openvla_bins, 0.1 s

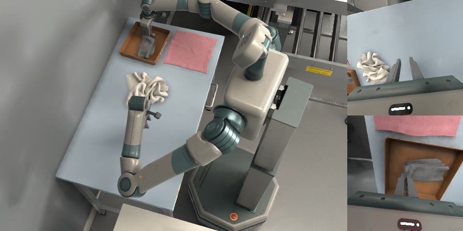R -150 -490 2202, -6 40 91, -36 85 -39, 6. L -129 35 1826, 9 32 94, -24 93 -29, 30. Base. Camera 2609, -4 -47 -88

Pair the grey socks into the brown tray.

129 128 130 128 128 128 9 128 128 128 128 128 128 61 128 128 128
